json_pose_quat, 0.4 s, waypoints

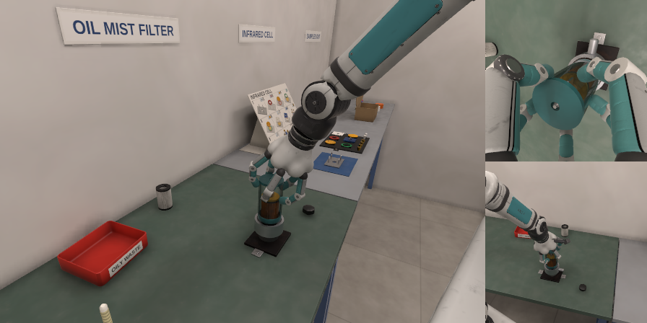R 534 40 157, 44 4 -90, -77 53 -35, 57, tips 0 -36 145, 32 -11 145, 23 30 146, -20 29 145, -35 -11 146. Base. Camera 152 486 483, 67 -62 -40, -67 -74 1
{"arm": {"position": [0.534, 0.040, 0.157], "rotation": [0.204, -0.478, 0.849, -0.093], "gripper": 0.057, "thumb": [0.000, -0.036, 0.145], "index": [0.032, -0.011, 0.145], "middle": [0.023, 0.030, 0.146], "ring": [-0.020, 0.029, 0.145], "little": [-0.035, -0.011, 0.146]}, "base": [0.000, 0.000, 0.000]}

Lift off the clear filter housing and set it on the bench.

{"arm": {"position": [0.534, 0.040, 0.207], "rotation": [0.195, -0.479, 0.851, -0.088], "gripper": 0.042, "thumb": [0.000, -0.022, 0.140], "index": [0.016, -0.006, 0.138], "middle": [0.009, 0.013, 0.137], "ring": [-0.009, 0.013, 0.137], "little": [-0.015, -0.005, 0.137]}}
